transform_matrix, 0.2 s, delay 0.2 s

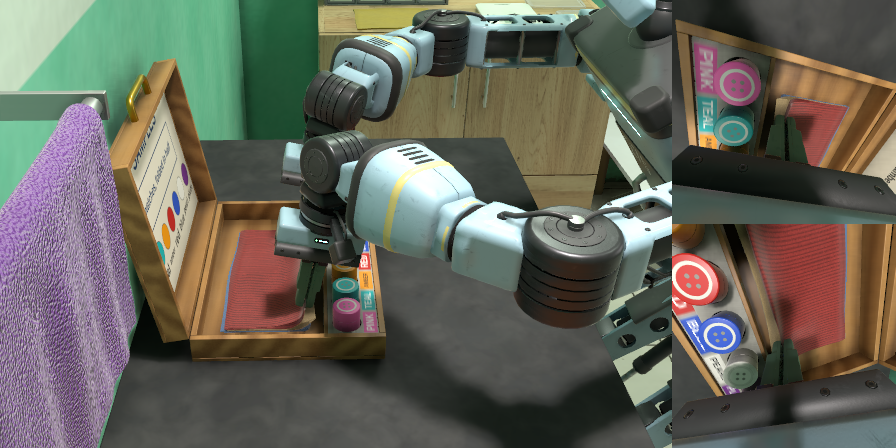R 642 12 48, 21 0 -98, 98 -1 21, 2. L 643 198 45, 21 0 -98, 98 1 21, 2. Base. Camera 623 1040 680, -2 -85 -53, -100 2 0
right matrix: 0.005 0.977 0.212 0.642 1.000 -0.006 0.000 0.012 0.001 0.212 -0.977 0.048; gripper: 0.002
left matrix: -0.013 0.978 0.207 0.643 1.000 0.013 -0.001 0.198 -0.003 0.207 -0.978 0.045; gripper: 0.002
base: 0.000 0.000 0.000

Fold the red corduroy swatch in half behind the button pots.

right matrix: 0.007 0.978 0.207 0.639 1.000 -0.007 0.000 0.012 0.001 0.207 -0.978 0.049; gripper: 0.001
left matrix: -0.014 0.979 0.205 0.640 1.000 0.015 -0.001 0.198 -0.004 0.205 -0.979 0.047; gripper: 0.000
